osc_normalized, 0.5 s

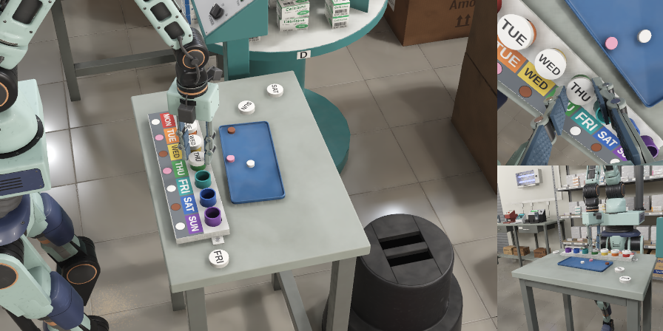R 414 -5 58, -1 -1 -100, 86 -51 0, 39. Camera 226 -1313 1329, 16 69 -71, 97 -24 -1

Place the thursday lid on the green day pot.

[0.006, -0.004, 0.000, 0.005, -0.005, -0.001, 0.22]
